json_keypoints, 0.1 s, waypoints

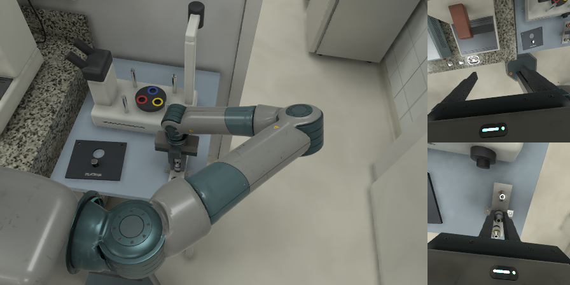R 458 -230 37, 0 0 -100, 1 -100 0, 24. L 378 361 511, 0 0 -100, 0 -100 0, 128. Base. Camera -90 -351 1032, 56 1 -83, 14 -99 8
{"right": {"points": [458.2, -230.1, 157.0, 457.8, -208.4, 36.9, 458.4, -252.3, 37.0]}, "left": {"points": [377.9, 361.3, 630.8, 377.8, 287.2, 510.9, 377.6, 435.2, 510.7]}, "base": [0.0, 0.0, 0.000]}

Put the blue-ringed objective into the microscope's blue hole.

{"right": {"points": [459.1, -230.5, 177.1, 459.0, -220.4, 57.2, 459.0, -240.4, 57.1]}, "left": {"points": [377.7, 362.0, 630.6, 377.8, 287.9, 510.7, 377.6, 435.9, 510.5]}, "base": [-0.2, -0.6, 0.000]}
